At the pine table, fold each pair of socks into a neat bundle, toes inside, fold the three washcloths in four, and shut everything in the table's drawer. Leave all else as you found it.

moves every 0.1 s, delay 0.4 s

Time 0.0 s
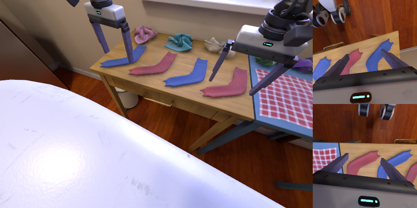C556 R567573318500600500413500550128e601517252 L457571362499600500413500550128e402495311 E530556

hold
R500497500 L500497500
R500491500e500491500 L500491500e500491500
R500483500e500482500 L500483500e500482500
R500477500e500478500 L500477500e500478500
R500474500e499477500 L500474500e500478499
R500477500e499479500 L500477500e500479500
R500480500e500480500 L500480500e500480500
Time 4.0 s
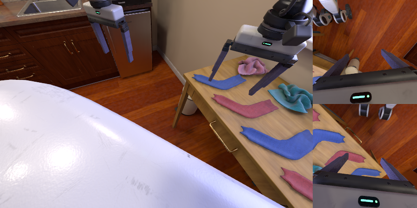C556 R566573318500600500413500550128e601516252 L457571361500600500413500550128e403495312 E530556

B531500499
B543500500
L501501501 B552500500
B557500500
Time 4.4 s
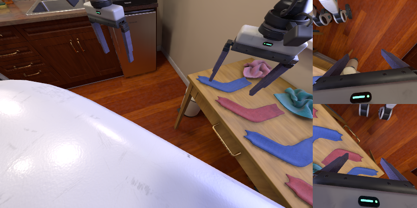C556 R567573318500600500413500550128e601517252 L457571362500600500413500550128e402495311 E530556

B560500500
R500500500 B559500500
B555500500
B547500500
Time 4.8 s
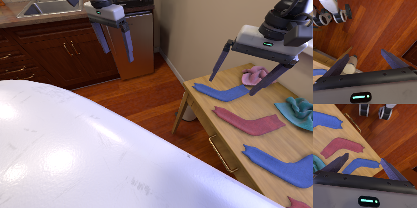C556 R567573318500600500413500550128e600517250 L457571362500600500413500550128e401495308 E530556

B536500500
B524500500
B511500499
B501500492
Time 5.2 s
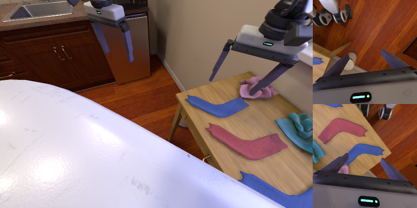C556 R567573318500600500413500550128e600516250 L457571361499600500413500550128e401495308 E530556

B498500477
L501499499 B499500460
R502501500 B501500447
L502500501 B501500441
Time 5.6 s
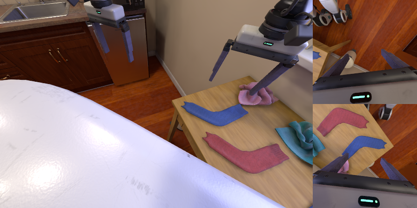C557 R567573318500600500413500550128e601516252 L457571361499600500413500550128e402495310 E530556

R501500499 B500500442
B500500451
B500500466
R499500501 L499501500 B501500484
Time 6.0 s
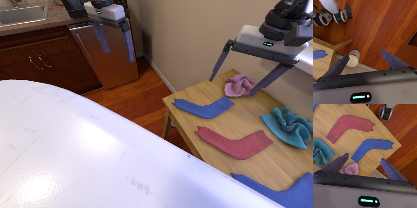C556 R567573318500600500413500550128e601516255 L457571361499600500413500550128e400495309 E530556

R498499501 L498501500
L498500500
hold
R500500500
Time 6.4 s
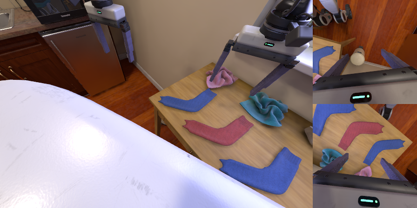C556 R567573318500600500413500550128e601517253 L457571362499600500413499550128e402494311 E530556

hold
hold
E495500
E474499
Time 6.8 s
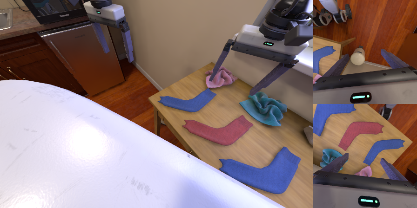C556 R567573318500600500413500550128e602516252 L457571362499600500413500550128e402495311 E530556

E442498
E411497
E392496
E391496
E408496
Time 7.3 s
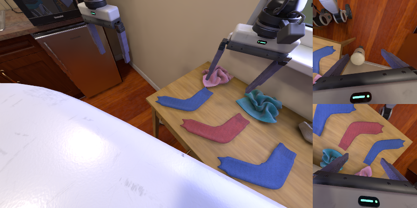C556 R561573322500600500410500544128e600516258 L449571359500600500411500545128e398495305 E526556

E441498
hold
hold
hold
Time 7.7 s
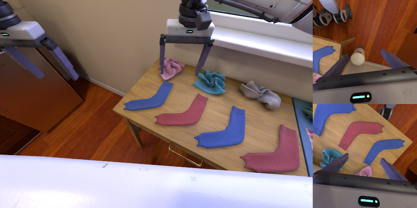C555 R516573340500600500400500501128e579517299 L400571325500600500400500502128e376495254 E501555

hold
hold
hold
hold
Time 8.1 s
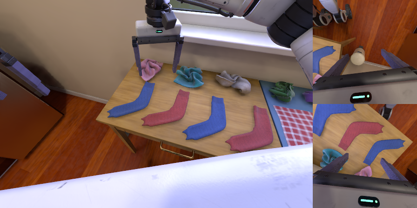C555 R500573341500600500401500487128e568517310 L387571309500600500401500487128e374495235 E492555

L499500500
L497500498
L494500496501499500500
L490500494501498499500
L487500492501497499500e496503489
L485501490501496499500e496503486
L484503489501496498500e494507483
